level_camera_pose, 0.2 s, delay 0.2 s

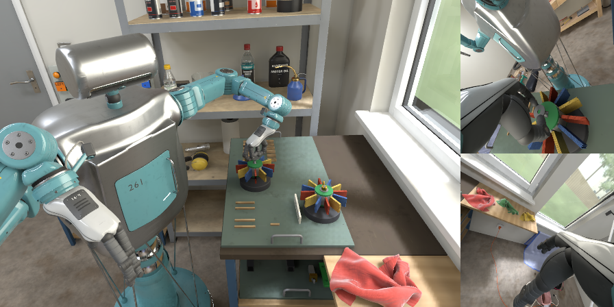R -224 403 340, 0 100 0, 81 0 -58, 96, tips 15 -12 123, 21 106 124, 4 106 125. L 62 615 956, -1 100 1, 79 0 61, 12, tips 17 -27 107, 18 -65 108, 6 -44 64. Base. Camera 1541, -3 52 85, 100 6 0
R444601335500600500581500442096t500500500i500500500m500500500 L515654489499600501579500561012t500500500i500500500m500500500 B500500500

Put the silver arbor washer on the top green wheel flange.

L515656489500600501579499561000t500498498i501504498
